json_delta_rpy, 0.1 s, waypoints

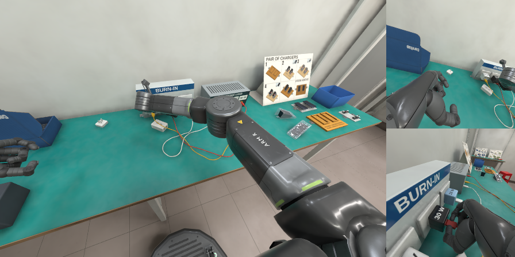R 696 -106 59, 50 -4 -86, 2 -100 6, 4, tips 19 33 107, 19 59 108, 6 45 62, -10 43 56, -22 42 51. L 440 289 189, 27 -74 -61, -94 -34 0, 29, tips 16 -17 107, 16 -77 108, 7 -44 74, -10 -40 66, -21 -40 60. Base. Head -19 39. Camera 134 -25 501, 66 -25 -71, -32 -95 4

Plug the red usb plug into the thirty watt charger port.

{"right": {"position": {"x": -0.1, "y": -1.1, "z": 1.2}, "rotation": {"roll": 0.1, "pitch": 0.4, "yaw": -0.3}, "grip": 0.00, "thumb": {"thumb_x": 2.3, "thumb_y": 16.8, "thumb_z": -9.6}, "index": {"index_x": 2.8, "index_y": -16.2, "index_z": -11.0}, "middle": {"middle_x": 0.0, "middle_y": -0.2, "middle_z": -0.2}, "ring": {"ring_x": -0.1, "ring_y": 0.3, "ring_z": -0.1}, "little": {"little_x": 0.8, "little_y": -1.1, "little_z": 1.4}}, "left": {"position": {"x": -0.5, "y": -0.5, "z": 0.3}, "rotation": {"roll": 0.1, "pitch": 0.0, "yaw": 0.3}, "thumb": {"thumb_x": -0.2, "thumb_y": -0.5, "thumb_z": -0.2}, "index": {"index_x": -0.2, "index_y": -0.1, "index_z": 0.0}, "middle": {"middle_x": 0.0, "middle_y": 0.0, "middle_z": 0.1}, "ring": {"ring_x": 0.0, "ring_y": -0.1, "ring_z": -0.5}, "little": {"little_x": 0.3, "little_y": 0.1, "little_z": 0.0}}, "head": {"pan": 0.3, "tilt": 0.0}}
